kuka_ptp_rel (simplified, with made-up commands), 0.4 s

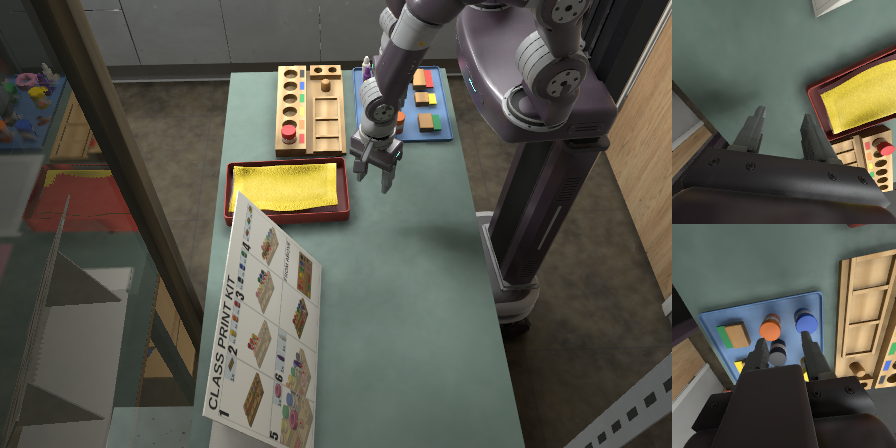R joints -25 18 49 110 10 2 -72, 294 -81 108, 0 1 -100, 100 -7 0, 48. L joints 6 15 41 103 0 21 -135, 379 222 170, -1 0 -100, 78 -63 -1, 50. Torso joints 798. Base. Camera 539 1010 1120, -6 -58 -81, -99 10 0

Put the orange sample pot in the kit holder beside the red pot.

R: PTP_REL {A1 -1.72, A2 -6.94, A3 14.35, A4 -6.70, A5 4.80, A6 -0.68, A7 -3.08}
L: PTP_REL {A1 0.01, A2 0.14, A3 -0.04, A4 -0.15, A5 0.01, A6 0.07, A7 -0.02}
